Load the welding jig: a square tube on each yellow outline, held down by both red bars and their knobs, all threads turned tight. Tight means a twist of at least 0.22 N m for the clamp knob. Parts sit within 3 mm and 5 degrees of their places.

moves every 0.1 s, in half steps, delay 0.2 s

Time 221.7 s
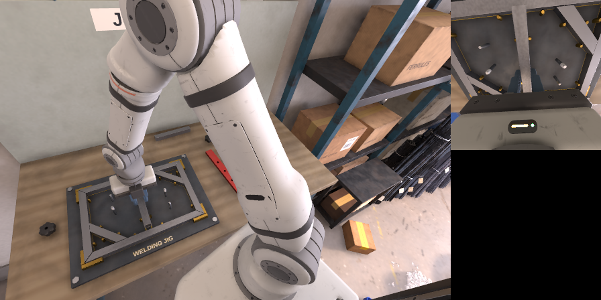C546 R450656336499600500589500545020e490516314

hold
R500500500
hold
hold
hold
hold
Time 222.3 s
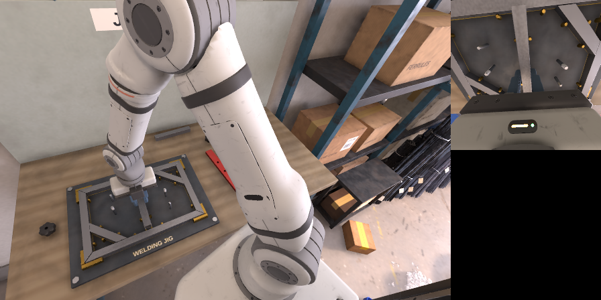C546 R450657336500600500589500545020e489517315

hold
R500506500
R500514500
R500520500
R500518500
R500516500
R500514500
R500514500
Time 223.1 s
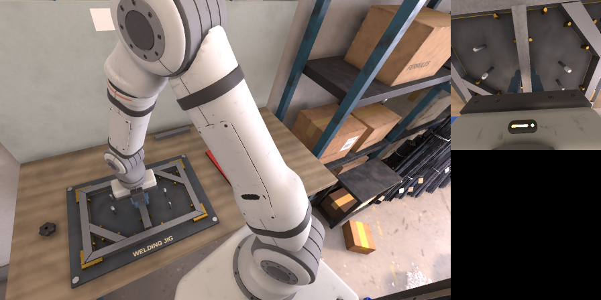C546 R449660337500600500589500545020e487519316

R501512498
R501508498
hold
hold
R500502500500500500510
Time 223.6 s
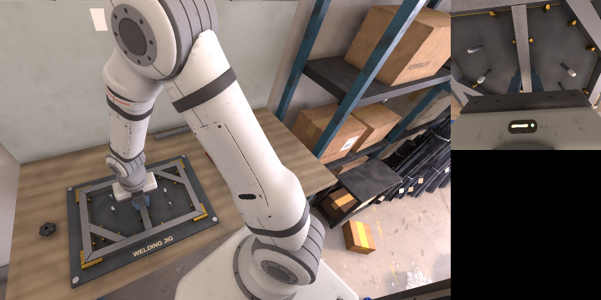C546 R449664336499600500589500545020e484521317

R500500500
hold
hold
hold
hold
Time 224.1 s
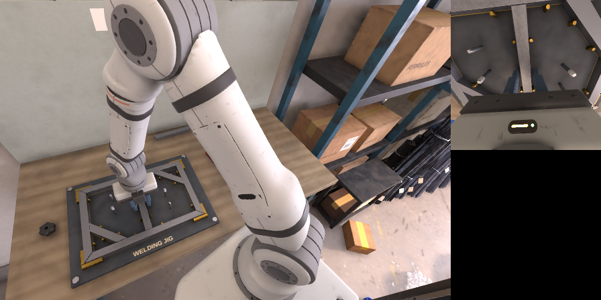C546 R449664336499600500589501545030e484521318

R500476500
R505450503
R528430515500498500500
R555428532500498500516
R579446550500496500500
R593470559500496500500
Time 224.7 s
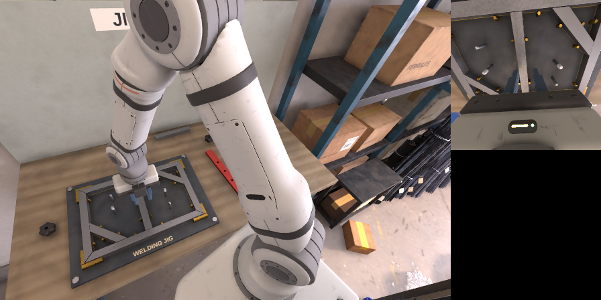C546 R453654338499600500589501546030e491516315

R603490562499494497500
R603498565
R604500563501494498500
R604500563
R603500565501494498500
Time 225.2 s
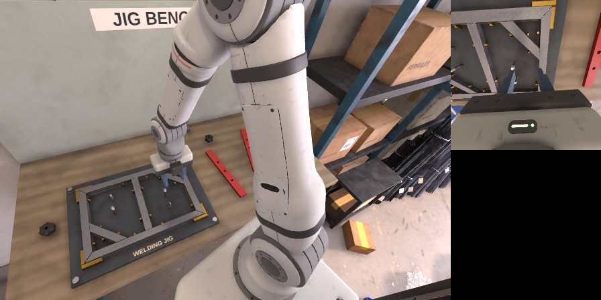C546 R476648353499600500587501549046e508509319

R603502565501494498500
R603504565501494498500
R603510565501496498500
R596520561501496498500
R585530553500496500500
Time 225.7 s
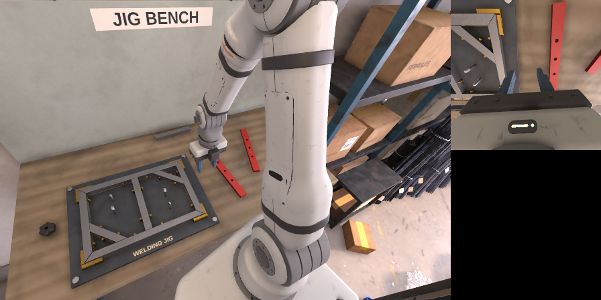C546 R502648369499600501585500553046e520509327

R559534537500496500500
R534534524
R514522509
hold
R500500500501500498500
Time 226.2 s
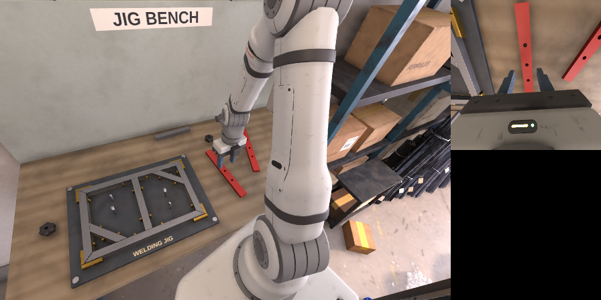C546 R518656379499600500583501555046e528513338

hold
hold
hold
R500516500
R500532500
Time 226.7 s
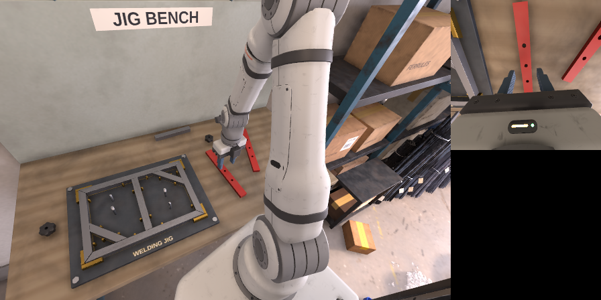C546 R518656379500600501583500555046e528514339

R500548500
R502550501
R501542498
R500528500
R500514500
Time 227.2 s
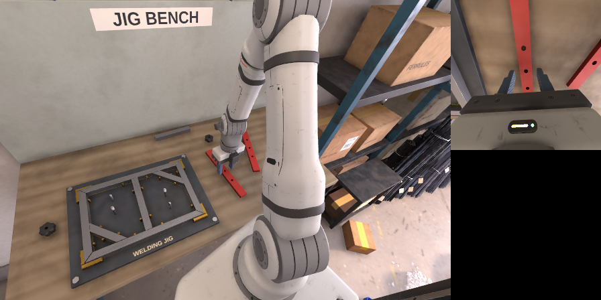C546 R518665379500600500583500555046e526519346

hold
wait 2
R500500500500500500460
R500500500500500500460
R500500500500500500460
R500498500500500500460
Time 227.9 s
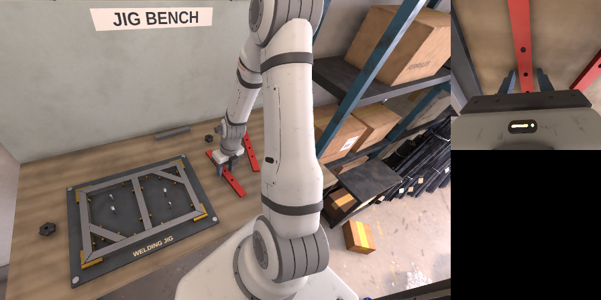C546 R518668379500600501583500555046e525522350

R500498500500500500465
hold
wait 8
R500476500
R497452498
R485426490
